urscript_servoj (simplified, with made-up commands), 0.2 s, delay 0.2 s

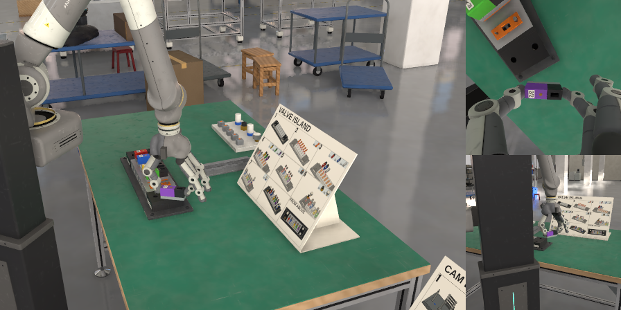R joints 49 30 -15 137 22 19 -14, 219 -323 104, 0 -1 -100, 18 -98 1, 63, tips 0 -44 176, 30 96 176, 0 42 178, -30 95 177. Torso joints 865. Base. Camera -910 -951 809, 84 33 -42, 37 -93 0
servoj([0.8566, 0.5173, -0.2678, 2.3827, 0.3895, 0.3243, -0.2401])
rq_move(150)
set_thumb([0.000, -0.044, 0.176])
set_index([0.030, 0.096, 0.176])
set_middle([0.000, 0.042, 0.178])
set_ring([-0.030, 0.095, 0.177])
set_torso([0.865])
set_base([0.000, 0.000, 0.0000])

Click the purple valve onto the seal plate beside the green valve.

servoj([0.6560, 0.4701, -0.1974, 2.4371, 0.2957, 0.2939, -0.2685])
rq_move(174)
set_thumb([0.000, -0.012, 0.167])
set_index([0.030, 0.095, 0.176])
set_middle([0.000, -0.006, 0.160])
set_ring([-0.030, 0.094, 0.177])
set_base([0.000, 0.000, 0.0002])
